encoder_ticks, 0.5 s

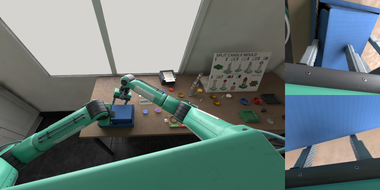R joints 43 8 -52 73 63 -85 54, 583 60 42, -18 43 -88, 17 90 41, 69. L joints 38 35 -65 123 34 -94 -29, 468 110 95, 30 -6 -95, 93 -18 31, 54. Torso joints 724. Base. Head -12 52. Camera 128 -15 708, 60 -13 -79, -21 -98 0
2537,2135,1451,2881,2761,1080,2662,69,2484,2450,1305,3449,2440,978,1715,54,724,0,0,2048,1910,2640

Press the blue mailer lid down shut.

2537,2135,1452,2882,2761,1080,2663,69,2492,2439,1318,3425,2521,935,1706,75,724,0,0,2048,1911,2639
